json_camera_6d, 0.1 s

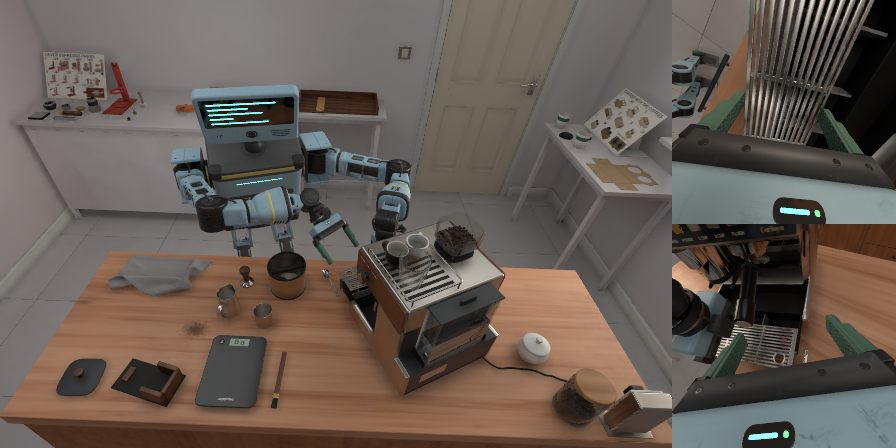R 23 93 1233, 56 83 -7, -72 44 -54, 110. L 169 154 1350, 0 80 60, 41 54 -73, 103. Base. Camera 1075, 3 -75 -66
{"right": {"position": [0.023, 0.093, 1.233], "rotation": [0.418, -0.350, -0.839, -0.719, 0.437, -0.540], "gripper": 0.110}, "left": {"position": [0.169, 0.154, 1.350], "rotation": [0.911, -0.250, 0.329, 0.413, 0.543, -0.731], "gripper": 0.103}, "base": [0.000, 0.000, 0.000]}

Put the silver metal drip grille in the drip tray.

{"right": {"position": [0.022, 0.093, 1.233], "rotation": [0.417, -0.350, -0.839, -0.719, 0.438, -0.540], "gripper": 0.110}, "left": {"position": [0.168, 0.153, 1.349], "rotation": [0.912, -0.247, 0.328, 0.410, 0.543, -0.733], "gripper": 0.093}, "base": [0.000, 0.000, 0.000]}
